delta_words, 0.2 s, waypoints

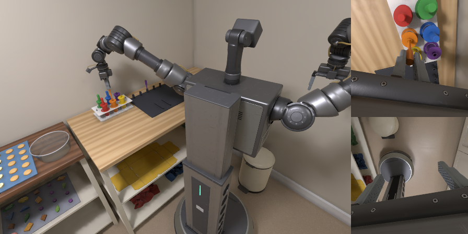R 686 482 811, 0 100 0, 78 0 -63, 110. L -478 545 1121, -1 100 0, -21 0 98, 15. Base. Camera 754, -4 59 81, 100 7 0

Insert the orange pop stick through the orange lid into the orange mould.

R right 0 L down 4 close 6 B500500500
